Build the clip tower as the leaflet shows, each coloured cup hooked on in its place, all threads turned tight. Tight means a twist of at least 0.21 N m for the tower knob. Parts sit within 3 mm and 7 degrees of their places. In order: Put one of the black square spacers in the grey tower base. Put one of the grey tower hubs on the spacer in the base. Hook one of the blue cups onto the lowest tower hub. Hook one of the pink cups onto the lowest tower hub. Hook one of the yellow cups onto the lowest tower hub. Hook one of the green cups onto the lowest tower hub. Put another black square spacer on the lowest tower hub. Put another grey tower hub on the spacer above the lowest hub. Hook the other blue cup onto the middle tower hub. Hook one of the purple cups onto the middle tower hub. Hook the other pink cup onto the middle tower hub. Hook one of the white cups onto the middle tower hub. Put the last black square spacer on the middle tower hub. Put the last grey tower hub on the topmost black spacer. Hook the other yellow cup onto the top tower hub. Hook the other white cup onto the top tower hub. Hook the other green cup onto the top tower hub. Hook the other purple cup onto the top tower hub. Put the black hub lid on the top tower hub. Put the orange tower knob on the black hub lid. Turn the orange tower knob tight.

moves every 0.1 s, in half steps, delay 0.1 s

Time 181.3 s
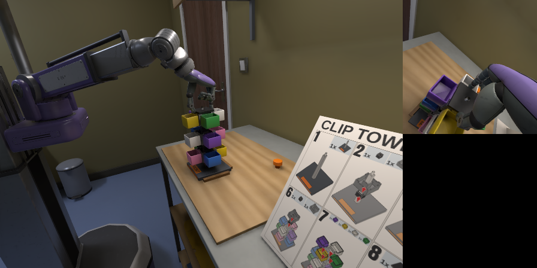C520 R496536416498600501590502545032t514509622i516579623m506534579r492529571l483531563e451489409

R498498500t499500500i500501500r501500500
Rt499499500r499500500
Rr499500500
Rt500498500i500501500
Rr500500499
R500488500t500495500i500505500r501500500l500500501
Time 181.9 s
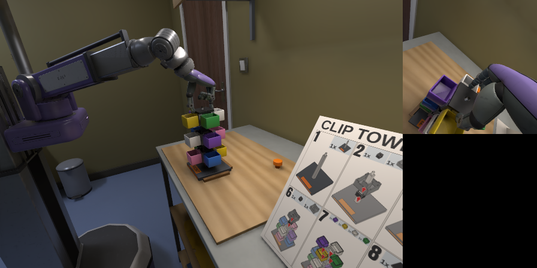C520 R496536416497600501590502545035t514508622i515581623m506534579r491529572l483531563e451489409

R500474500i500508500m500501504r500501503l500500502
R498462500m500502506
R498462500t501501500m500502506r500501503l500500502
R498468500m500501504r500501503l500500502
Rt501502500r500501503l500501502
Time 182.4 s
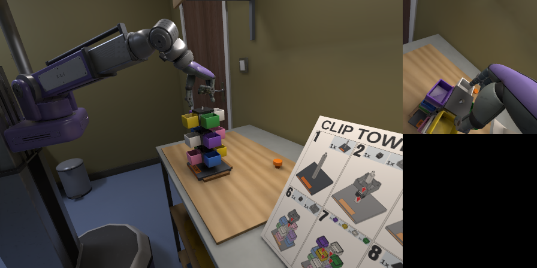C520 R496530416498600501590502544043t515504622i516589622m506536585r492530575l483531566e451485409

Rl500501505
hold
hold
Ri500501500m500501502
Rt500497500i502505499m499506511
Rt500491500i505510498m498522527
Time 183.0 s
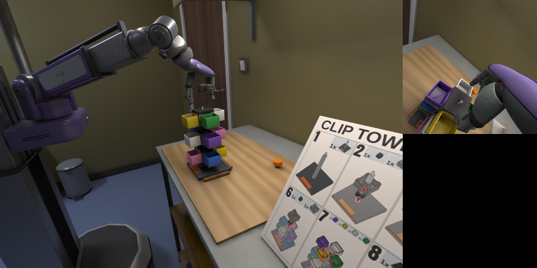C520 R496529416498600501590502545042t515505622i516589622m506536587r491531579l482532570e451483409

Rt500487500i506512497m499552534
Rt500488500i506510498m501560524
Rm502544509
Rm502523499
Rm500508499
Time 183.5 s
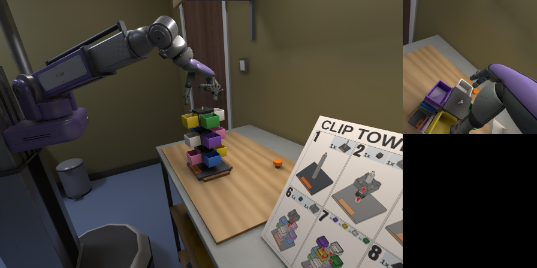C520 R496529416498600501590502545090t515492623i523602620m505592624r491531579l482532570e451483409

Rm500503500
B500498500
B498493500
B496484500
B493475500
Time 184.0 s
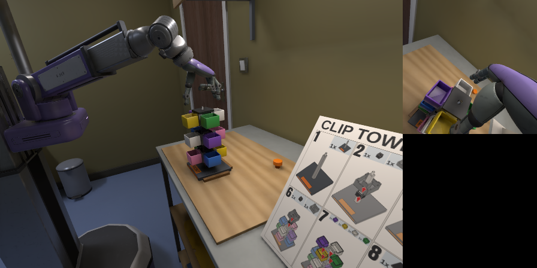C520 R496529416498600501590502545093t515490622i524603619m506605623r491531579l482532570e451483408

B491468500
B489461501
B487453501
B486447501
B485443500
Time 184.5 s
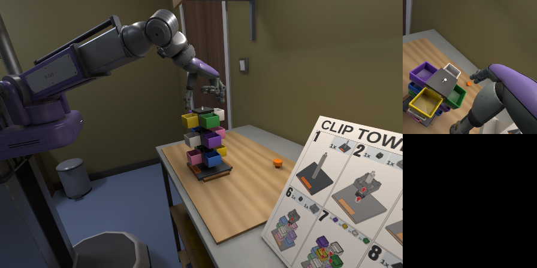C520 R498529397498600501589502545093t515490622i524603619m506605623r491531579l482532570e453483390

B483438500
B482437500
B482435501
B482434501
B482434501
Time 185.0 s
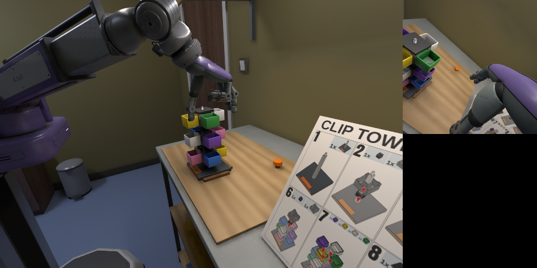C520 R502529364498600501589502545093t515490622i524603619m506605623r491531579l482532570e458483357

B482435500
B484439500
B485443501
B486448501
B487453500
